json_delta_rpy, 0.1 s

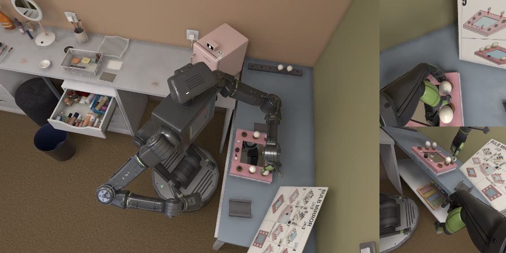R 237 -244 65, -18 20 -96, 65 76 3, 26, tips 15 18 124, 15 75 126, 6 43 74, -10 40 66, -21 39 59. L 475 95 85, -21 -28 -94, -56 -75 35, 42, tips 15 -18 125, 23 -76 125, 6 -75 125, -10 -40 66, -21 -39 59. Base. Camera 437 -542 1441, -29 40 -87, 81 59 0

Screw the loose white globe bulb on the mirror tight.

{"right": {"grip": 0.27}, "left": {"grip": 0.36, "thumb": {"thumb_x": 0.1, "thumb_y": -5.9, "thumb_z": 0.0}, "index": {"index_x": 0.0, "index_y": 5.9, "index_z": 0.0}, "middle": {"middle_x": 0.0, "middle_y": 4.8, "middle_z": 0.1}}}
